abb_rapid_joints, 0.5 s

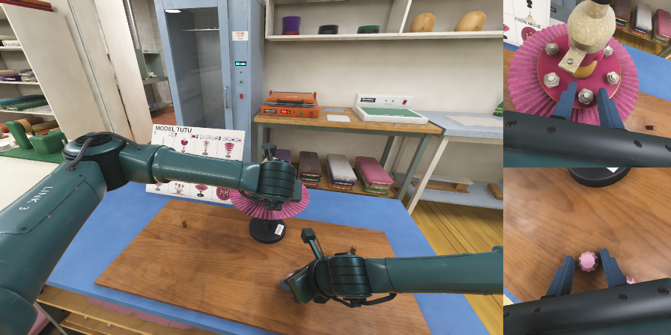R joints 91 23 -120 110 -135 40 62, 441 22 28, 37 43 -82, 77 -64 0, 40. L joints 95 30 -96 111 -135 87 95, 549 101 202, 73 13 -67, 19 -98 1, 32. Torso joints 391. Base. Camera 116 28 526, 83 27 -49, 30 -95 0
T_ROB_R: MoveAbsJ [90.9,22.7,-119.5,110.2,-134.8,40.0,62.4], vmax, fine, tool0;
T_ROB_R: g_MoveTo 40.4;
T_ROB_L: MoveAbsJ [94.7,29.6,-96.1,110.5,-135.3,87.4,94.8], vmax, fine, tool0;
T_ROB_L: g_MoveTo 32.3;
Set_torso [391.3];
Set_base [0.0,0.0,0.0];

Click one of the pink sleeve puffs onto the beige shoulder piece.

T_ROB_R: MoveAbsJ [91.3,22.8,-119.5,110.3,-134.3,39.9,62.1], vmax, fine, tool0;
T_ROB_R: g_MoveTo 0.0;
T_ROB_L: MoveAbsJ [97.9,47.8,-94.3,119.0,-129.3,71.7,74.8], vmax, fine, tool0;
Set_torso [390.3];
Set_base [-0.1,0.0,0.0];
